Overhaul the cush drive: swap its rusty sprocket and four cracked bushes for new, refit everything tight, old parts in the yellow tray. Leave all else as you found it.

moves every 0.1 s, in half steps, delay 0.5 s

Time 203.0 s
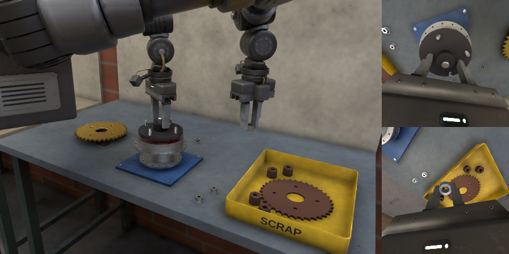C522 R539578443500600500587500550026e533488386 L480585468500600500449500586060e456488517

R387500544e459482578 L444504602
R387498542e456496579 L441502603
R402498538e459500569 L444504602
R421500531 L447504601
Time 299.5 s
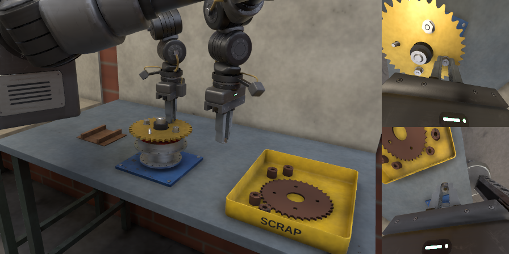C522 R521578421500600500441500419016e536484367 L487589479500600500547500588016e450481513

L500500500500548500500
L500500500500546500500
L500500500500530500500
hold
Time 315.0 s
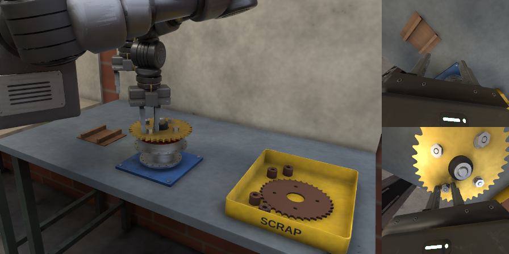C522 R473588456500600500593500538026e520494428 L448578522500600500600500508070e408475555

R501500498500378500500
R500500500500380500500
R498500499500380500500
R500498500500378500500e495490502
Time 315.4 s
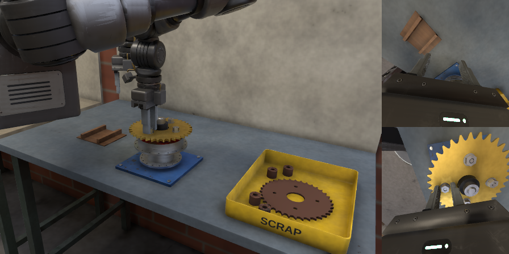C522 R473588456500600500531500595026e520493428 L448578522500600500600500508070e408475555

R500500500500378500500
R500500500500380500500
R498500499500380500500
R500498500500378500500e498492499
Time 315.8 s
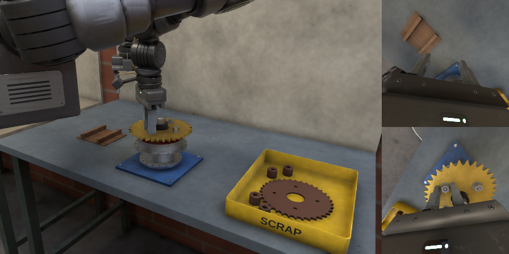C522 R473588456500600500447500585026e520492428 L448578522500600500600500508070e409475555

R500500500500380500500
R500500500500380500500
R500500500500380500500e497492501
R501500498500378500500
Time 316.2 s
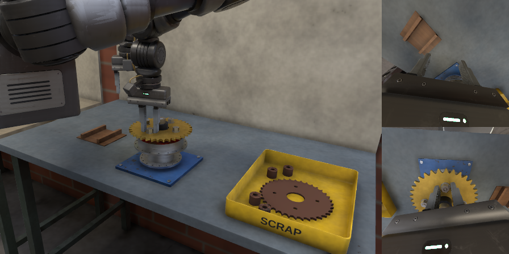C522 R473588456500600500401500514026e519491428 L448578522500600500600500508070e409475555

R500500500498378499500
R500500500498380499500
R500498500500388500474e496490500
R500498500500426500500
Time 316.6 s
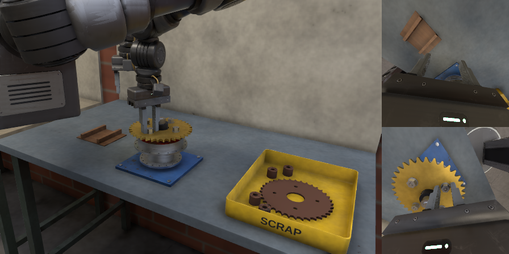C522 R473588456500600500426500433026e519490429 L448578522500600500600500508070e408475555

hold
hold
hold
hold
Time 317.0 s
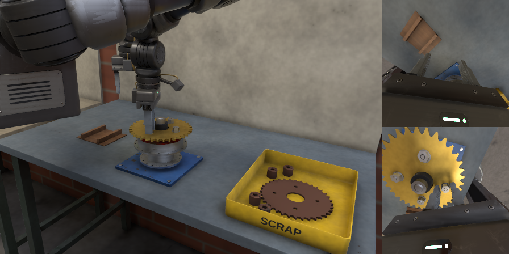C522 R473588456501600500503500400026e518489429 L448578522500600500600500508070e409475555

R500500500499548502500
R500500500499596502500
R500500500500620500500
R500500500500622500500e500504500
R500500500500620500500
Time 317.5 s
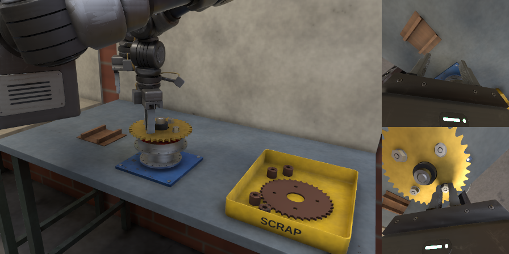C522 R473588456501600500535500406016e517488429 L448578521500600500600500508070e408475555

R499500502501620498500
R499500502501620498500
R499500502500620500500e500504500
R499500502500622500500
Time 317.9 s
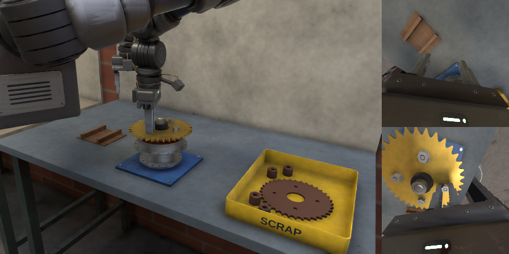C522 R473588456500600500481500402016e518489429 L448578521500600500600500508070e408475555

R499500502501620498500
R499500502501620498500
R499500502501622498500e502500501
R501500503500622500500
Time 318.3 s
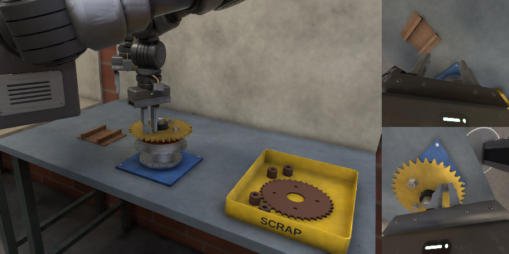C522 R473588456500600500413500451016e519490428 L448578521500600500600500508070e408475555

R502500501500620500500
R502500501501620498500
R502500501501622498500e499502502
R502500501501622498500
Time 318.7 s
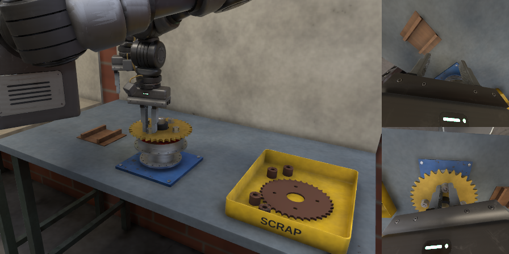C522 R473588456500600500406500535016e519492428 L448578521500600500600500508070e408475555

R500500500500620500500
R500500500500620500500e500502500
R500500500500620500500
R500500500500622500500
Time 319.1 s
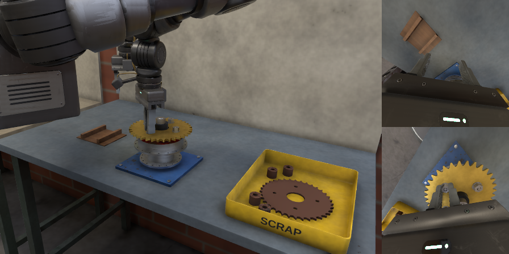C522 R473588456500600500466500594016e520493428 L448578521500600500600500508070e408475555

R500500500500620500500
R500500500500622500500e500504500
R500500500500614500510
R500500500500572500500
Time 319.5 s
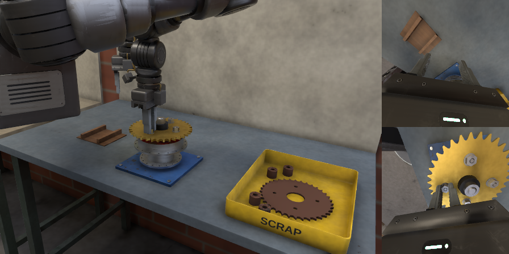C522 R473588456500600500551500586016e520494428 L448578522500600500600500508070e408475555

R500500500500528500500
hold
R500500500500492500500
R500500500500452500500
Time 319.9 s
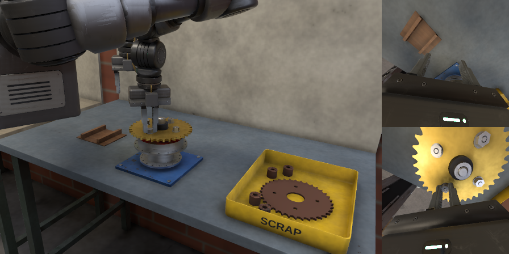C522 R473588456500600500599500516016e520495428 L448578522500600500600500508070e408475555

R498500499500410500500e497492503
R499500497500388500500
R500500500500384500500
R500500500500384500500
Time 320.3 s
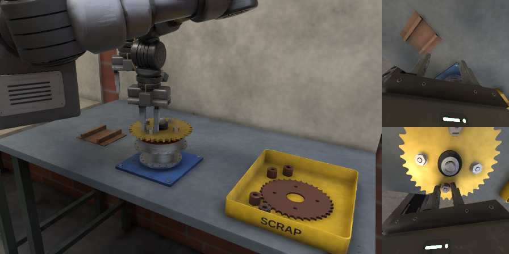C522 R473588456500600500599500484026e521495428 L448578522500600500600500508070e408475555

R500500500500384500500e497492501
R500500500500384500500
R500500500500384500500
R500500500500384500500
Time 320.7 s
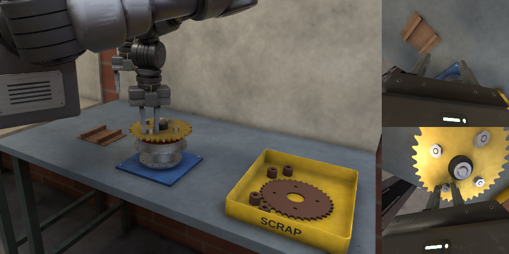C522 R473589456500600500593500536026e520494428 L448578522500600500600500508070e408475555

R500500500500384500500e500492500
R500500500500384500500
R500500500500384500500
R500498500500384500500
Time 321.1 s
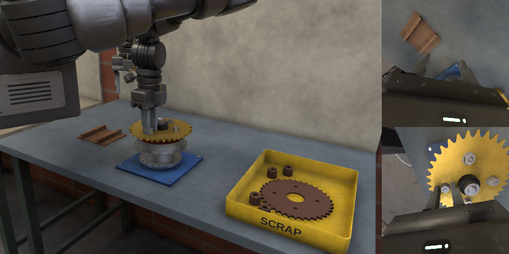C522 R473589456500600500536500593026e520493428 L448578522500600500600500508070e408475555

R500498500500384500500e497490501
R498500499500384500500
R500500500500384500500
R500500500500384500500e501492498
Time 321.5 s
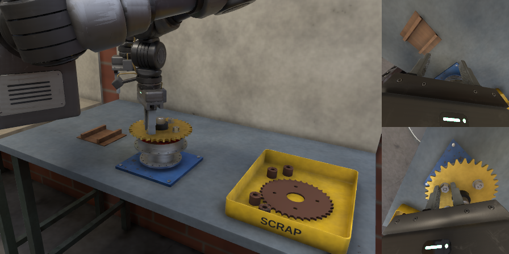C522 R473589456500600500454500589026e520492428 L448578522500600500600500508070e408475555

R501500498500384500500
R499500497499384502500
R500500500499390502474
R500500500500432500500
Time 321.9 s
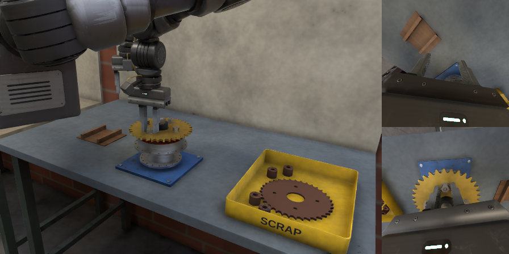C522 R473589456500600500403500526026e519491429 L448578522500600500600500508070e408475555

R500500500500474500500e497492501
hold
R500500500500508500500
R500500500500542500500
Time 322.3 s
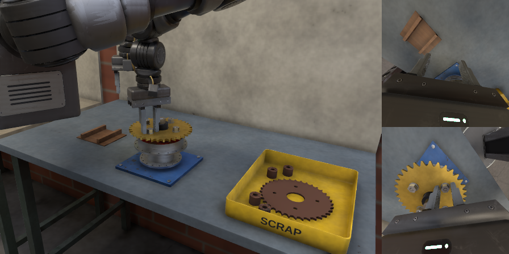C522 R473589456500600500416500445026e519490429 L448578522500600500600500508070e408475555

R500500500500580500500
R500500500500602500500
R500500500500606500500
R500500500500604500500e500500500
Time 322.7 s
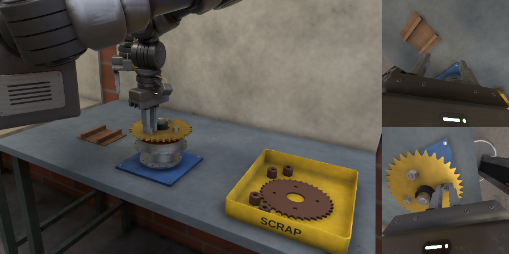C522 R473589456500600500437500422016e518490429 L448578522500600500600500508070e408475555

R500500500500604500500
R500500500501604498500
R500500500501604498500
R500500500500604500500
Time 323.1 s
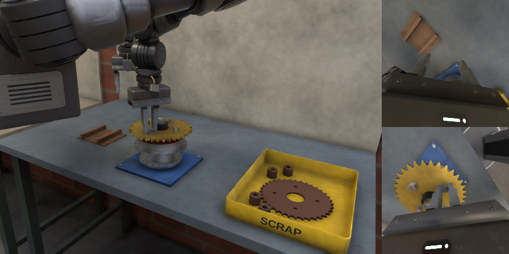C522 R473589456500600500408500460016e519491428 L448578522500600500600500508070e408475555

R500500500500604500500e500500500
R500500500500606500500
R500500500500604500500
R500500500500604500500
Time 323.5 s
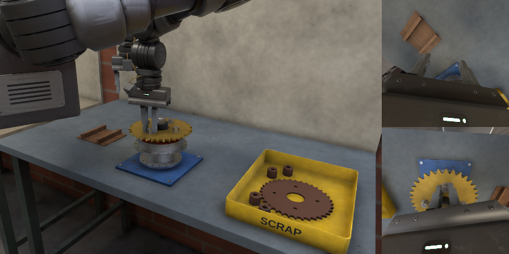C522 R473589456500600500406500534016e519492428 L448578522500600500600500508070e408475555

R500500500500602500500
R500500500500582500500
R500500500500560500500e497498501
R500500500500550500500
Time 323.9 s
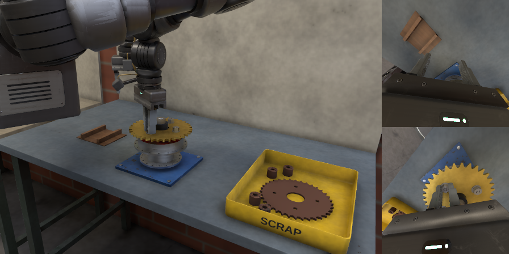C522 R473589456500600500455500589016e520492428 L448578521500600500600500508070e408475555

R500500500500550500500
R500500500500550500500
R500500500500546500500
R500500500500530500500
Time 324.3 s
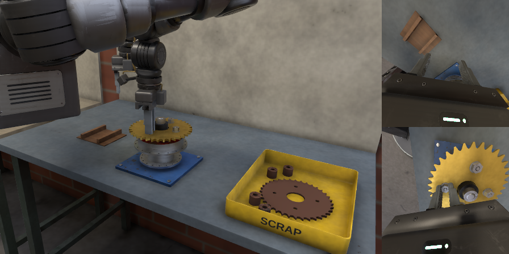C522 R473589456500600500522500597016e520494428 L448578521500600500600500508070e408475555

hold
hold
hold
R502500501500502500512
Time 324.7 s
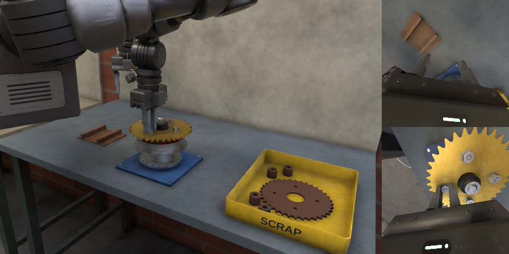C522 R473589456500600500555500584016e520494428 L448578522500600500600500508070e408475555

hold
hold
hold
hold
hold
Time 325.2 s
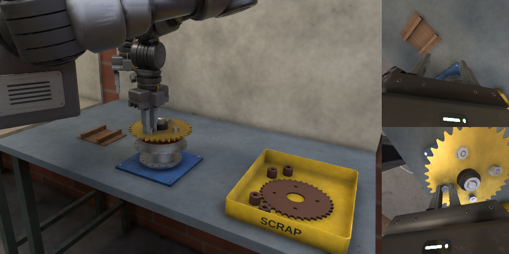C522 R473589456500600500565500576016e520494428 L448578522500600500600500508070e408475555

R498498499
hold
hold
hold
R500466500
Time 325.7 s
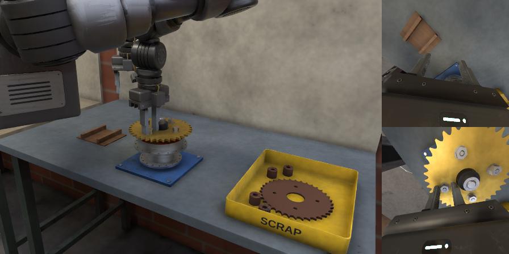C522 R473589456500600500565500576028e520494428 L448578522500600500600500508070e408475555

R506436496500500500508
R535436474
R566458450500500500517e542462414
R593480432e557480385
R607496425500500500513e558500373
